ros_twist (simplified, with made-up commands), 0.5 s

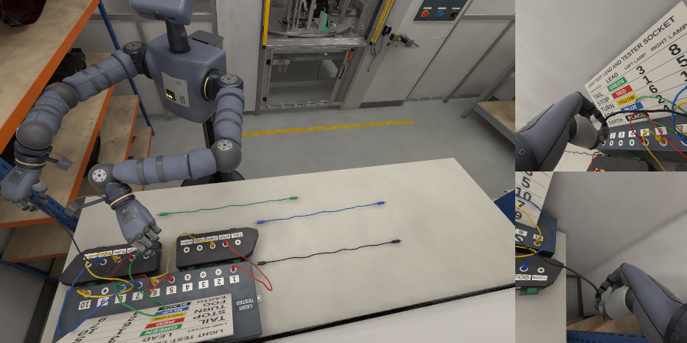R 702 -43 270, 7 -14 -99, 100 4 6, 1, tips 14 37 124, 16 59 126, 6 45 64, -10 43 56, -22 42 52. L 644 330 270, 6 41 -91, -43 -81 -40, 1, tips 15 -36 123, 16 -60 125, 6 -45 63, -10 -43 57, -22 -42 51. Base. Camera 713 651 908, -56 -24 -79, -47 88 6

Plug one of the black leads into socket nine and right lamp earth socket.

right_twist: {linear: {x: 0.000, y: 0.003, z: 0.001}, angular: {x: 0.00, y: 0.00, z: 0.00}}
right_gripper: {position: 0.001}
right_thumb: {thumb_x: 0.000, thumb_y: 0.000, thumb_z: 0.000}
right_index: {index_x: 0.000, index_y: 0.000, index_z: 0.000}
right_middle: {middle_x: 0.000, middle_y: 0.000, middle_z: 0.000}
right_ring: {ring_x: 0.000, ring_y: 0.000, ring_z: 0.000}
right_little: {little_x: 0.000, little_y: 0.000, little_z: 0.000}
left_twist: {linear: {x: -0.001, y: 0.002, z: 0.001}, angular: {x: 0.00, y: 0.00, z: 0.00}}
left_gripper: {position: 0.000}
left_thumb: {thumb_x: 0.000, thumb_y: 0.000, thumb_z: 0.000}
left_index: {index_x: 0.000, index_y: 0.000, index_z: 0.000}
left_middle: {middle_x: 0.000, middle_y: 0.000, middle_z: 0.000}
left_ring: {ring_x: 0.000, ring_y: 0.000, ring_z: 0.000}
left_little: {little_x: 0.000, little_y: 0.000, little_z: 0.000}
cmd_vel: {linear: {x: 0.089, y: -0.006}, angular: {z: -0.254}}
